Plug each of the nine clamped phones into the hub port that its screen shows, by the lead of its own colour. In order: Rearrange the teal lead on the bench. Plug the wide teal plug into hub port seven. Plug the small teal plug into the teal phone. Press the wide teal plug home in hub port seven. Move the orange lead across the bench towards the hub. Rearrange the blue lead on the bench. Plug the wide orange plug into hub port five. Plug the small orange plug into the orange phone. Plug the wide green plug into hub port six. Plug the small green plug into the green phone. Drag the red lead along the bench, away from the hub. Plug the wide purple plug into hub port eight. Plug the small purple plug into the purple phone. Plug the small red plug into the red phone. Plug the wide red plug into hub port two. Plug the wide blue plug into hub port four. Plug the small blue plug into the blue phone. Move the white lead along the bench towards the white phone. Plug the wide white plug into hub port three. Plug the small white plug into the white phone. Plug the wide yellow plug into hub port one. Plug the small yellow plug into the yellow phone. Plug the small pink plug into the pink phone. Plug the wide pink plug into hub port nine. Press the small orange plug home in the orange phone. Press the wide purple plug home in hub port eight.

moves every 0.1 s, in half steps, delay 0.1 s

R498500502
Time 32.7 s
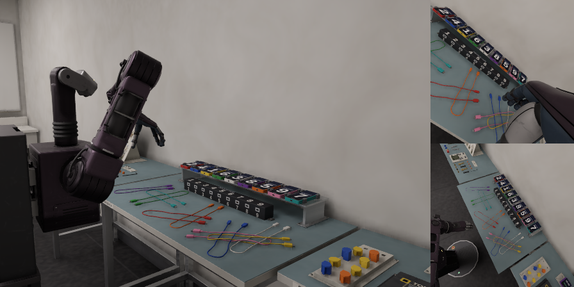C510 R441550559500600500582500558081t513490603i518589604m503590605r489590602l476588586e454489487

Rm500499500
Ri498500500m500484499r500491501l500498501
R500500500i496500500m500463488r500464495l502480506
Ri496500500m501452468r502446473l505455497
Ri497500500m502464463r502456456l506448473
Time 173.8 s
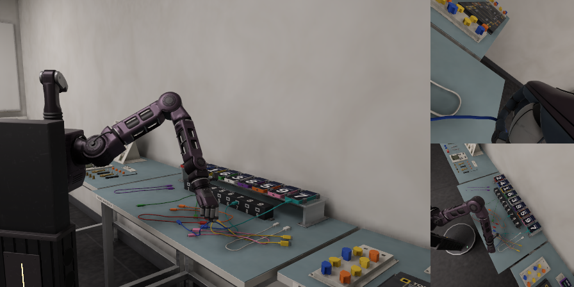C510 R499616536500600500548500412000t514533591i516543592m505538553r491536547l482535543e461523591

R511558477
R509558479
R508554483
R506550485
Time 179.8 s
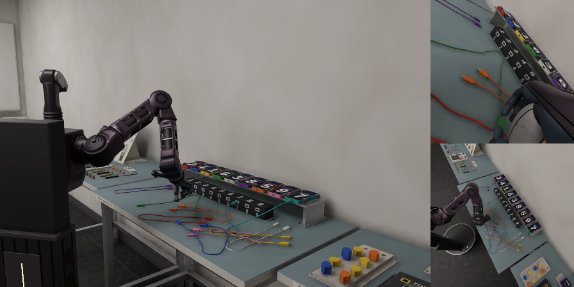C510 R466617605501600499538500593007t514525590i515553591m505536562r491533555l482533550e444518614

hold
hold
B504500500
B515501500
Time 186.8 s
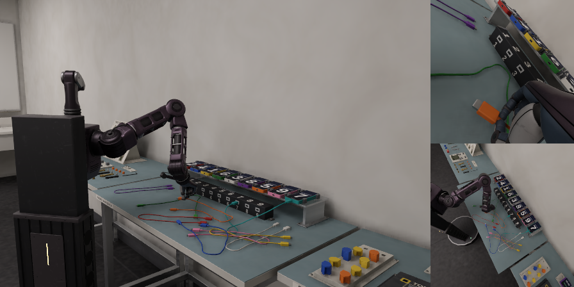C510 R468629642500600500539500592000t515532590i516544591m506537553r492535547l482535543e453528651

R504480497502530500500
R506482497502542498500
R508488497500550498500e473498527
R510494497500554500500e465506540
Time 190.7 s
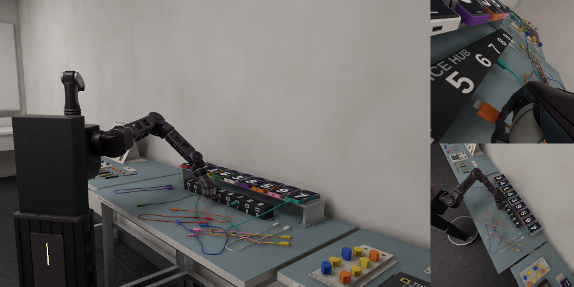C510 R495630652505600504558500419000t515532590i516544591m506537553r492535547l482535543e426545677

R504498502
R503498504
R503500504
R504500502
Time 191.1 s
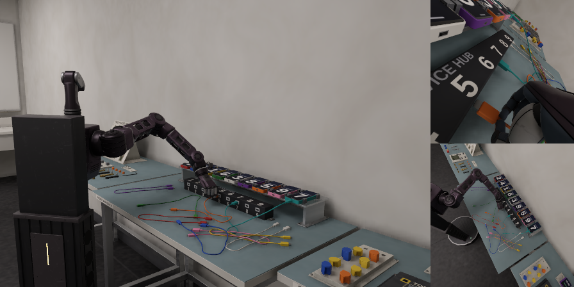C510 R497630653505600504558500418000t515532590i516544591m506537553r492535547l482535543e426546677

R503498504
R505498505
R505498507
R507498509
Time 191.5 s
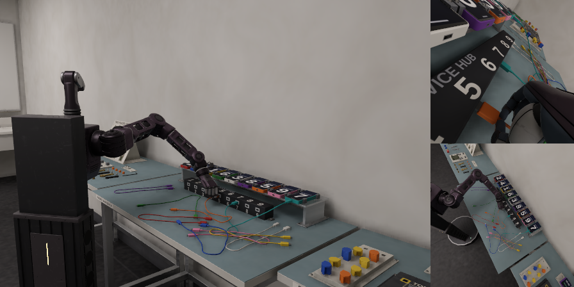C510 R497630653505600504558500418000t514532590i516544592m506537553r492535547l482535543e427546676

R507500511
R508500513
R510500513
R510500515
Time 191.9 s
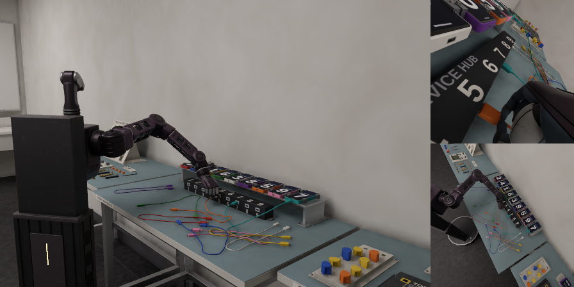C510 R498630654504600503557500418000t512532590i516544592m506537553r492535547l482535543e428547676

R510500517
hold
hold
R505498511
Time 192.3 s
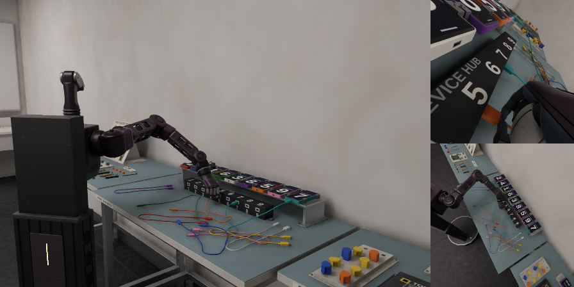C510 R499630655504600504557500418000t512533590i516545592m506537553r492535547l482535543e428548676

hold
Ri503485490r500501500
R501498506t504512493i503488492m500500501
R496498500t503504497i501497496m500499504r500499502l500500501
R492498497t502495500i499507499m500498507r500499505l500499504
Rt502492501i499510500m500500505r500498507l501498506
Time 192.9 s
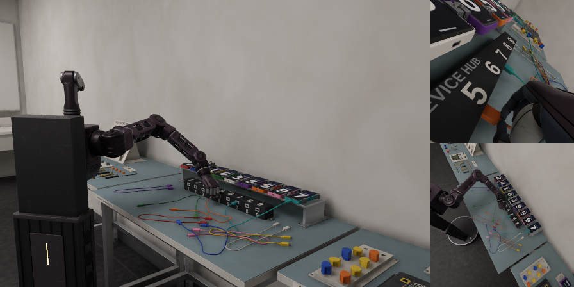C510 R499630654505600504558500418000t513532590i516545591m506537555r492535548l481535544e427547676

R492476501498496500500t502491501i499510501m500500503r500499506e488486503
R488440503498488500500t501493501i499505501m500500502e476456501
R475434507498470500500t500498500m500500503l500500501
R460454511498448500500t499501500i500499500l500500501
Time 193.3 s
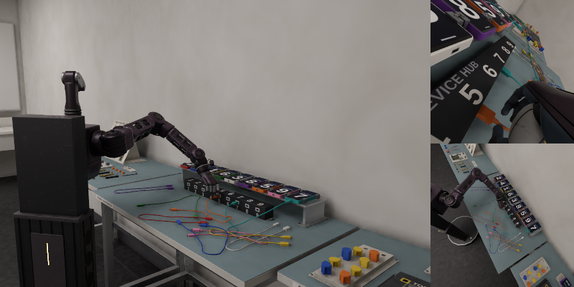C510 R497623655505600503563500423010t515523591i514555592m506536560r492534555l482533549e423538676

R450478516496436500500
R449492518496434500500
R449498518496432500500
R449500518496432501500
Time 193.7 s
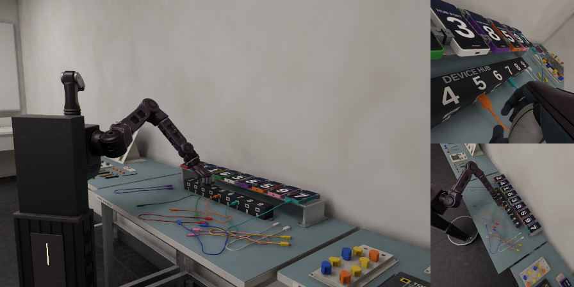C510 R487618658504600502591498460008t514525591i515554592m506536562r492534555l482533550e420524672

R449500518498432502500
R449498520498432502500
R449498520498432502500e522470472
R449498518498432502500e525476473
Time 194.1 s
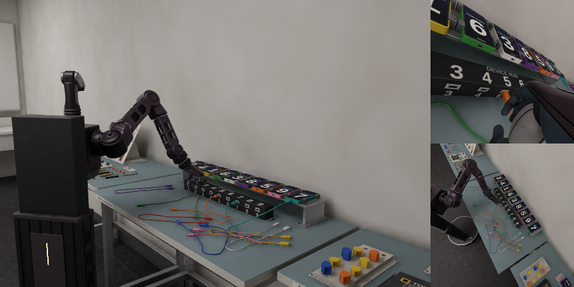C510 R476618663502600501599498510008t514525591i515554592m506536562r492534555l482533550e423516666

R451500518500436502500e525482477
R453500518500440502500e523488481
R460498515500446502500e518490482
R468498512500458502500e516494486
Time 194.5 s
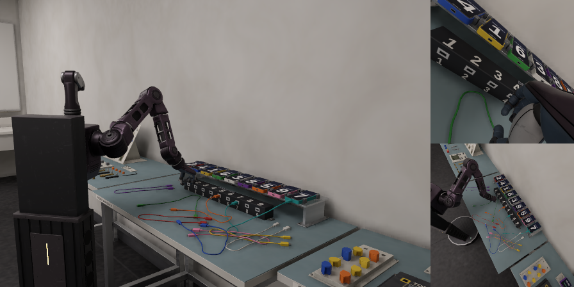C510 R466619667501600500584499554008t514525591i515554592m506536562r492534555l482533550e426513662

R479500507500474500500e511496491
R490500503500488500500e507498495
hold
hold
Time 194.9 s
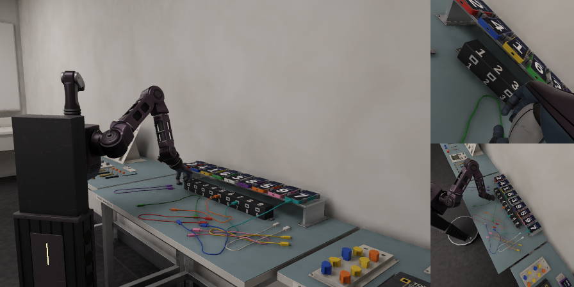C510 R463619668500600500573500568008t514525591i515554592m506536562r492534555l482533550e428513661

hold
B497499502
B491496508
B483491516
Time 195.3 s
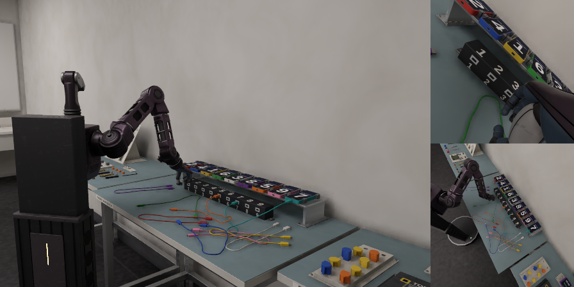C510 R462619668500600500573500568008t514525591i515554592m506536562r492534555l482533550e428513660

B475486524
B467482532
B460478539
B454475544
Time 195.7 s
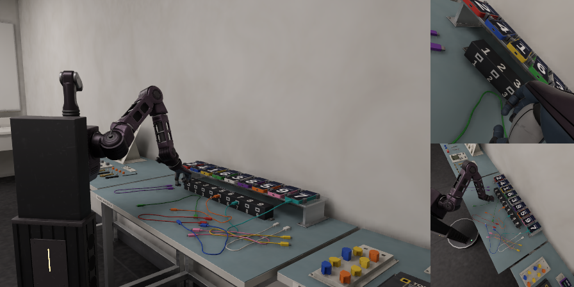C510 R461619663500600500567500575008t514525591i515554592m506536562r492534555l482533550e427513652

B449472549
B446469553
B443467556
B441466558
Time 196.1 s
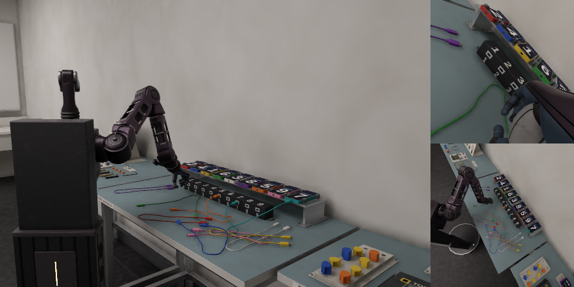C510 R459619653500600500554500584008t514525591i515554592m506536562r492534555l482533550e427513638

B439465559
B439465559
B442467557
B445469554
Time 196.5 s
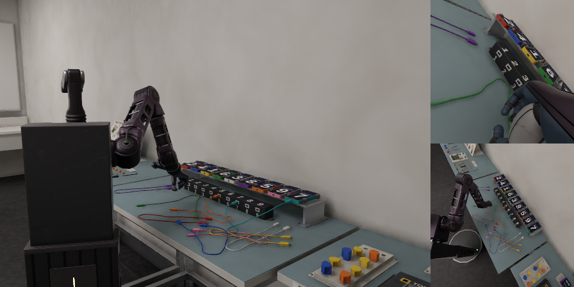C510 R459618643500600500538500592008t514525591i515554592m506536562r492534555l482533550e429513622

B448470551
B453474545
B459477540
B466481533
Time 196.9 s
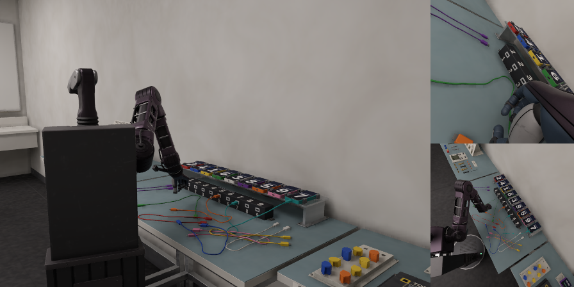C510 R460618634500600500525500597008t514525591i515554592m506536562r492534555l482533550e433513610

B472485527
B480490519
B489494511
hold
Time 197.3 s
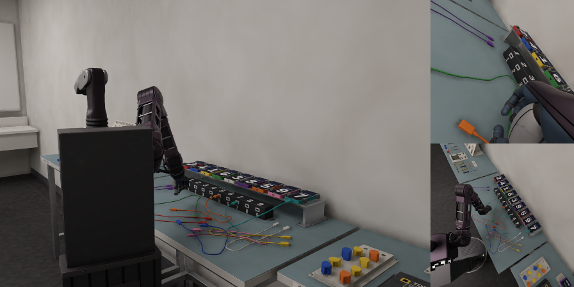C510 R460618631500600500519500598008t514525591i515554592m506536562r492534555l482533550e436513605

hold
hold
hold
hold
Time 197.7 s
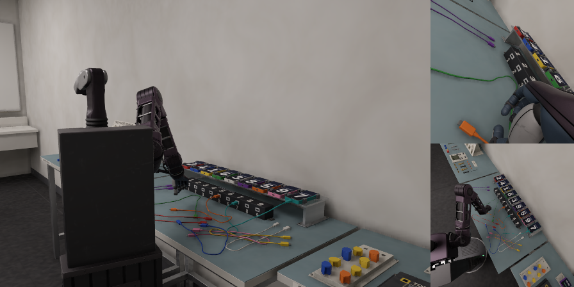C510 R460619632500600500519500598008t514525591i515554592m506536562r492534555l482533550e436513605

hold
hold
hold
R500520498500502500500e488526517
R500540498e474552529
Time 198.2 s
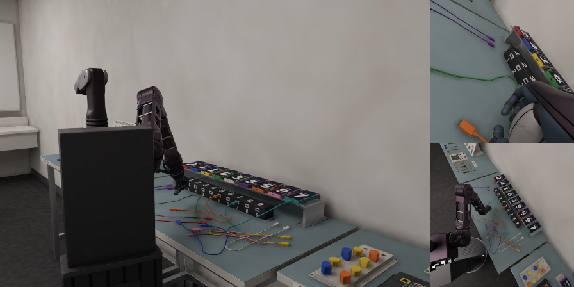C510 R460619632500600500519500598008t514525591i515554592m506536562r492534555l482533550e435515607

R498546500500504500500e480556530
R498540500
R500522498
R500506496
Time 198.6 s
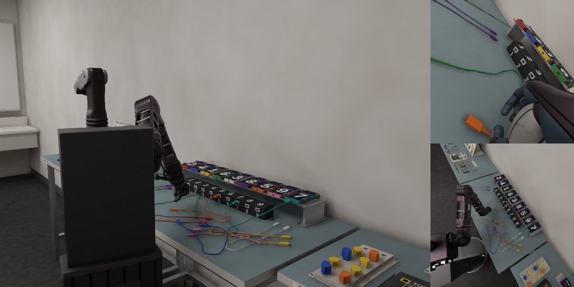C510 R460628632500600500521500598008t514525591i515554592m506536562r492534555l482533550e432524612

hold
hold
R500514500
R500530500
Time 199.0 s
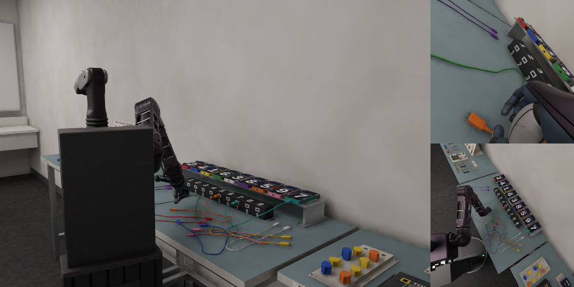C510 R460629632500600500521500598008t514525591i515554592m506536562r492534555l482533550e432525612

R498536500e490544515
R498532500500498500500e478546513
R498526500e481540510
R498520498e487530506
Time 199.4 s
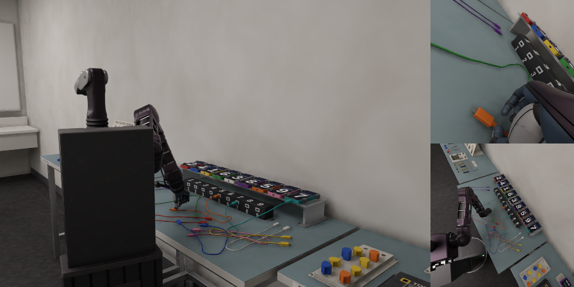C510 R460636632500600500521500598008t514525591i515554592m506536562r492534555l482533550e428534615

R498510498e494518503
R500502498
hold
hold
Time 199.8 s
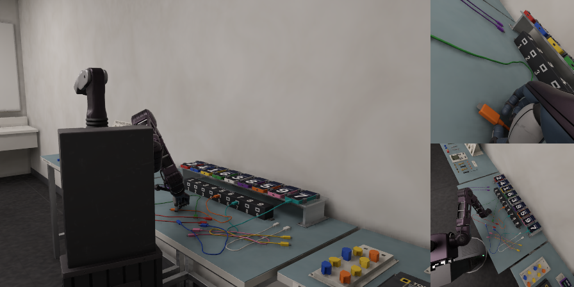C510 R460638632500600500521500598008t514525591i515554592m506536562r492534555l482533550e427537615

Rt500504500i500495500
hold
Ri501495500
Ri501495500
Rt500501500i500495500
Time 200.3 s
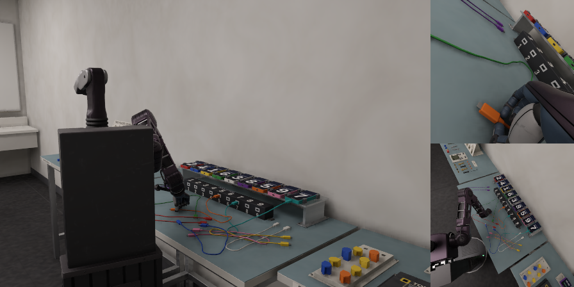C510 R460638632500600500521500598002t514528591i515549592m506536562r492534555l482533550e427537615

Rt500502500i500495500
Rt500504500i500495500
Rt501502498i501498498
Rt502509495i502492495m500500498r500500498l500500498
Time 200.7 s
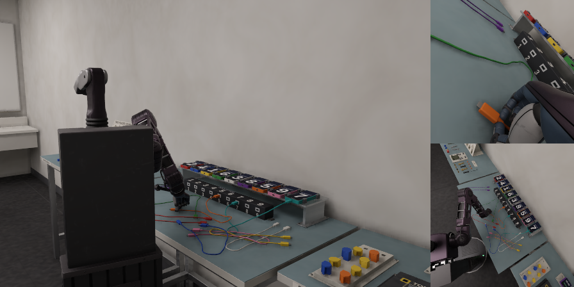C510 R460638632500600500521500598000t514529591i516545592m506536562r492534555l482533550e427536615

Rt502515491i503487490m500500497
Rt502516491i502485490r500500497l501500498
R498502498m500500497l501500498
R498504498i502486491m500500497r500500498
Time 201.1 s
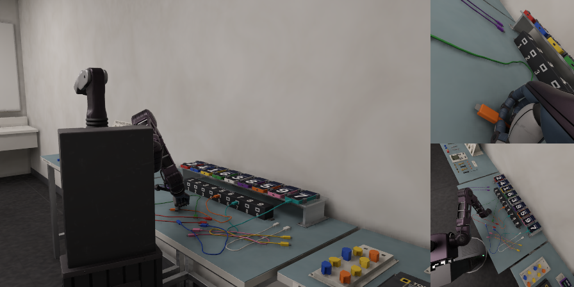C510 R460638632500600500521500598000t515531590i517544591m506536559r492534553l482533548e427537615

Rr500500498l500500498
Rm500500497r500500498l500500498
R500490498
R500478498m500500498r500500498l500500498
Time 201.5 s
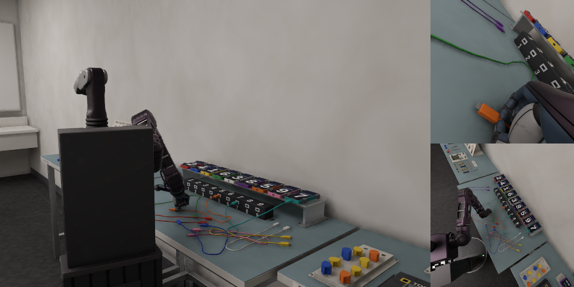C510 R460638632500600500521500598000t514531590i516544591m506537556r492533550l482533546e427536615

R498466498
R498462498i503486490m500501498r500501498l500501499
R498464498
R498470498
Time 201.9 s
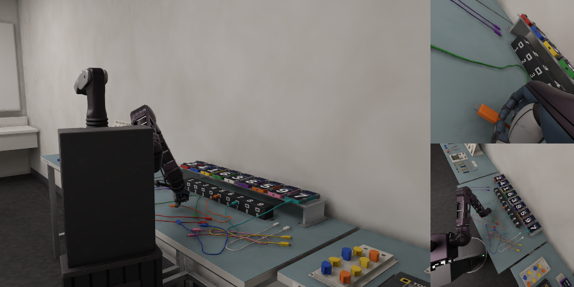C510 R460632632500600500521500598000t514531590i516543591m506537554r492534548l482534544e427529613

R500482498
Rr499501499l500501499
hold
hold
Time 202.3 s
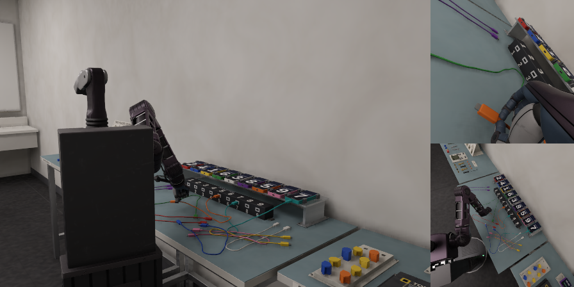C510 R460629632500600500521500598000t514531590i516543591m506537553r491535547l482535543e427527612

hold
hold
R498500500
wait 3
R504466497500508500500e506464483
R515436492500518500500e508432467
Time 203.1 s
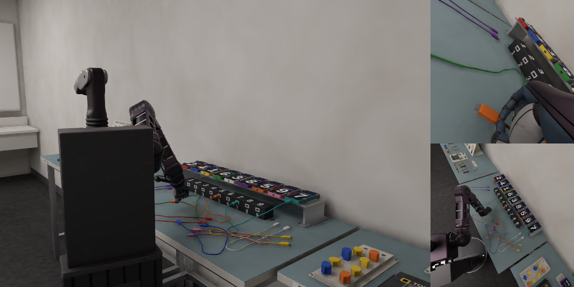C510 R460628632500600500521500598000t514531590i516543591m506537553r491535547l482535543e427524610

R530438484500536498500e504438466
R543456479502552498500
R551474480502558500500
R551482482500560500500
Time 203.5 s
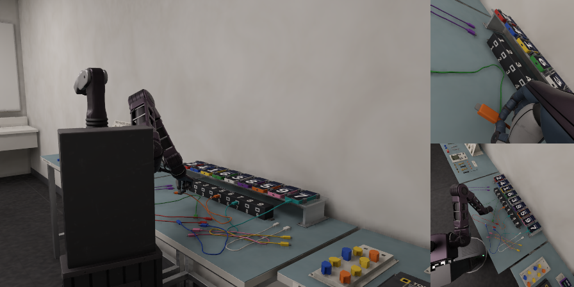C510 R468617629500600501549499587000t514531590i516543591m506537553r491535547l482535543e427515605

R551486480500560498500
R551486480500560498500
R551488480500560498500
R551490480502560498500
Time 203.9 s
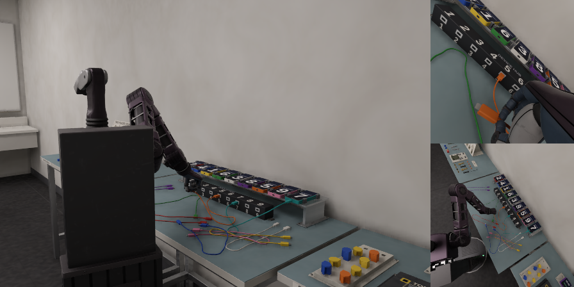C510 R479614626501600501582499557000t514531590i516543591m506537553r491535547l482535543e426514604

R551490480502560498500
R549492480500558500500
R549492480500558500500
R549492480502558498500
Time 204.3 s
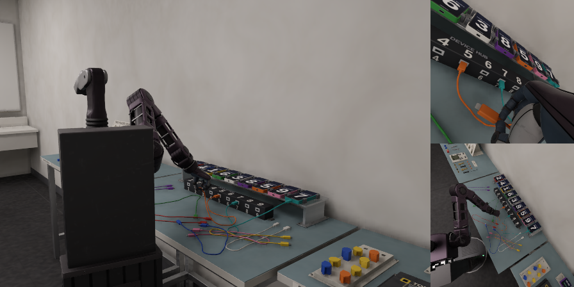C510 R490612622501600501599499517000t514531590i516543591m506537553r491535547l482535543e427517606

R549492480502560498500
R551492482502560498500e514530520
R551492482500560500500e519534523
R551492482502558500500
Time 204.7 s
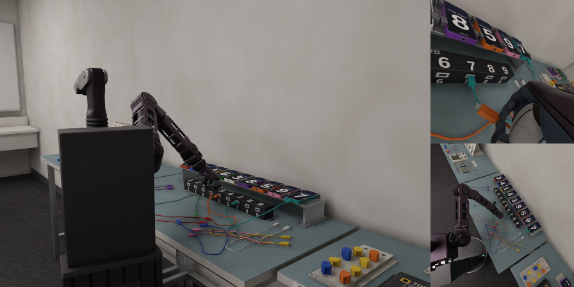C510 R501611618502600502596498472000t514531590i516543591m506537553r491535547l482535543e431522610

R554494485502558500500
R562496487502558498500
R576504501502554498500
R587510517502550500500
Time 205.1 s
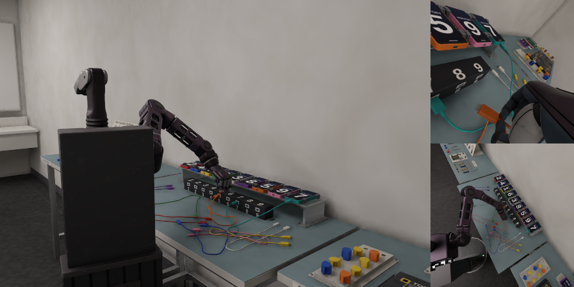C510 R514610616503600502575499434000t514531590i516543591m506537553r491535547l482535543e442530615

R587514527502538500500
R577516530500524500500
R555514527500512500500
R539510525502506498500
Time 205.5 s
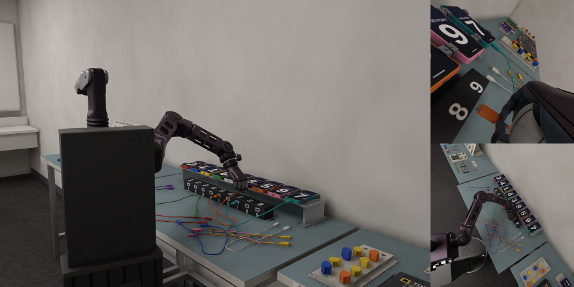C510 R532613622503600502556499417000t514531590i516543591m506537553r491535547l482535543e460542617

R524506519502502498500
R515504512
R507502505
R500500502
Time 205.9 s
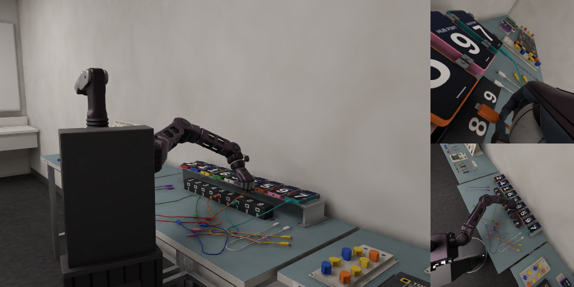C510 R537615625504600502555500416000t514531590i516543591m506537553r491535547l482535543e464545617

hold
hold
R500496500500502502500
R502496502498504504500
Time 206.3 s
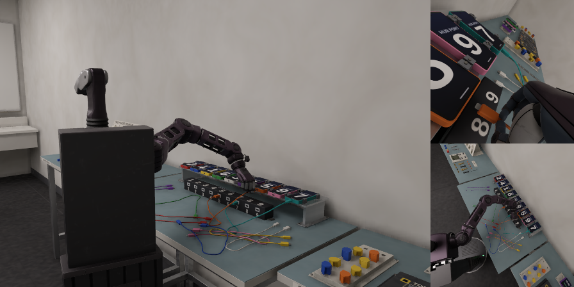C510 R537615626504600502555500416000t514531590i516543591m506537553r491535547l482535543e465546617

R504496502498502504500
R504496502500502504500
R504498500
R504498500500500500500
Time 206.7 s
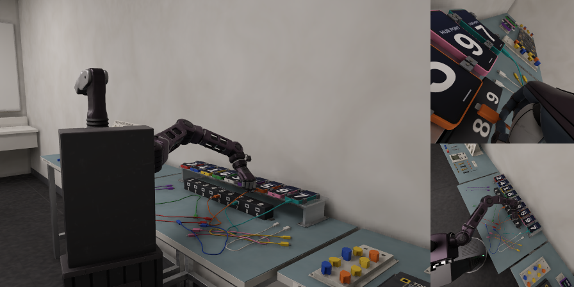C510 R538614627501600501553501415000t514531590i516543591m506537553r491535547l482535543e468546616

R502498502
R502498502
R504498502
R506498503
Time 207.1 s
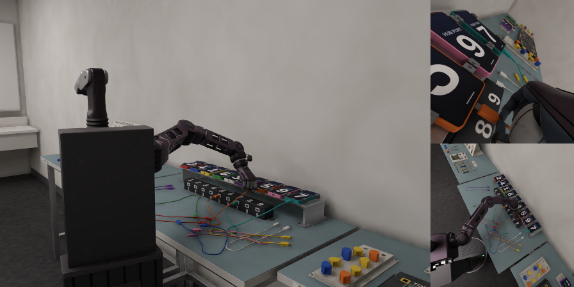C510 R539614627501600501553500415000t514531590i516543591m506537553r491535547l482535543e469547616

R505500505
R507500505
R509500507
R509500509
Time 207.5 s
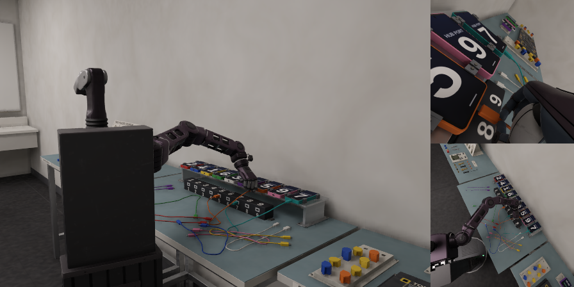C510 R540614628501600501553500415000t513531590i516544591m506537553r491535547l482535543e471549615

R508502513
R510502513
R512502516
R510502513
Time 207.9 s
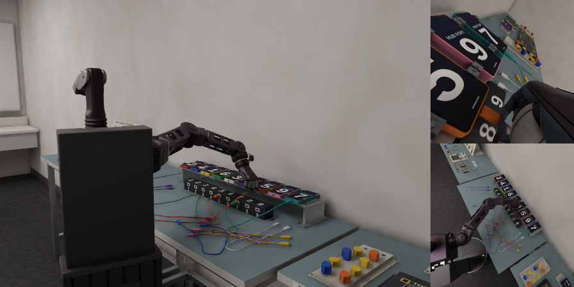C510 R541615629501600501552500415000t512532590i516544592m506537553r491535547l482535543e473550615

R508498515
hold
hold
R501498506t505514491i504484489r500501500
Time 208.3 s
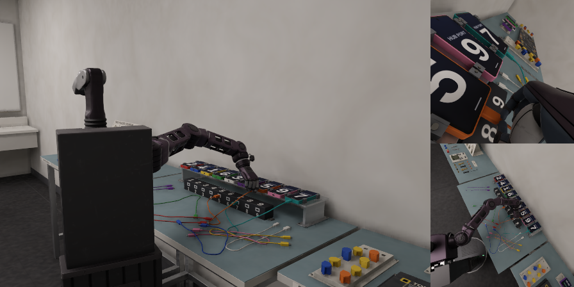C510 R541615629501600501552500415000t512533590i516545592m506537553r491535547l482535543e473551615

R494498497t504509494i502489492m500500502r500500501l500500501
R494498497t503500498i500501497m500499506r500499505l501498504
R492494497500502500500t502493500i499509499m500499508
R477476491500514500500t502492501i499510500l501498505
